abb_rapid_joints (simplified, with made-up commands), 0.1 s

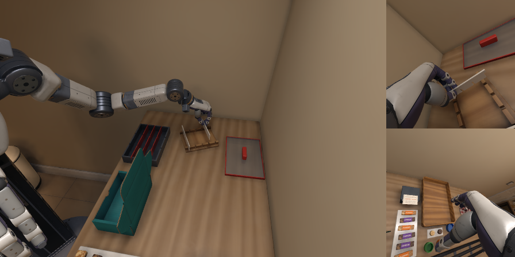R joints 125 6 -96 91 -92 84 -95, 513 90 456, 0 0 -100, 100 0 0, 96, tips 15 -12 123, 21 106 124, 4 106 125, -13 107 122, -28 104 102. L joints -19 37 53 89 28 -62 15, 307 756 88, 6 9 -99, -57 -82 -11, 0, tips 15 -39 124, 24 -52 125, 6 -52 125, -10 -40 62, -21 -39 56. Torso joints 758. Base. Camera 778 139 721, -50 57 -65, 75 66 0
T_ROB_R: MoveAbsJ [124.8,5.9,-95.9,90.8,-92.3,83.9,-94.8], v10, fine, tool0;
T_ROB_R: g_MoveTo 96.0;
T_ROB_R: Set_thumb [14.9,-12.0,123.1];
T_ROB_R: Set_index [21.1,105.6,124.2];
T_ROB_R: Set_middle [3.9,106.3,125.3];
T_ROB_R: Set_ring [-12.5,106.7,121.6];
T_ROB_R: Set_little [-28.1,104.4,102.2];
T_ROB_L: MoveAbsJ [-18.9,37.2,52.6,88.9,27.8,-61.9,15.1], v10, fine, tool0;
T_ROB_L: g_MoveTo 0.0;
T_ROB_L: Set_thumb [15.1,-39.1,123.9];
T_ROB_L: Set_index [23.7,-52.4,125.4];
T_ROB_L: Set_middle [5.9,-52.4,124.7];
T_ROB_L: Set_ring [-9.6,-39.8,61.7];
T_ROB_L: Set_little [-20.6,-39.3,56.0];
Set_torso [758.4];
Set_base [0.0,0.0,0.0];

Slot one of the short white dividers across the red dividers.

T_ROB_R: MoveAbsJ [124.9,5.9,-95.9,90.9,-92.3,84.0,-94.7], v10, fine, tool0;
T_ROB_L: MoveAbsJ [-27.2,36.8,57.3,92.8,43.5,-60.3,0.2], v400, fine, tool0;
T_ROB_L: g_MoveTo 0.1;
T_ROB_L: Set_thumb [17.1,-53.2,118.9];
T_ROB_L: Set_index [22.1,-46.0,123.0];
T_ROB_L: Set_middle [5.4,-47.2,122.0];
T_ROB_L: Set_ring [-9.6,-39.8,59.1];
T_ROB_L: Set_little [-20.4,-39.8,54.7];
Set_base [0.1,-0.1,0.0];
